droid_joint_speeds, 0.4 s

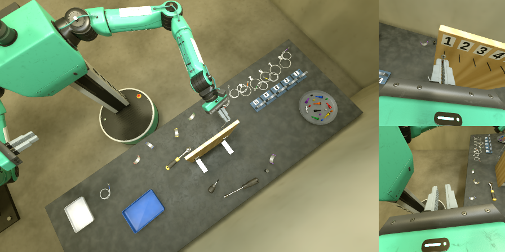R joints 53 35 -16 119 -58 94 -26, 420 -133 551, -27 83 -48, 95 31 0, 16. L joints 66 67 -66 87 51 -41 -143, 765 539 357, 83 8 -56, 11 -99 1, 4. Torso joints 789. Base. Camera 881 322 1183, -22 7 -97, 58 81 -8

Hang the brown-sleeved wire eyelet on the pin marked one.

[0.00, 0.00, 0.00, 0.00, 0.00, 0.00, 0.00, 0.85, 0.06, -0.08, -0.07, -0.13, 0.02, 0.04, -0.04, 1.00, 0.001, 0.000, 0.000, 0.000]
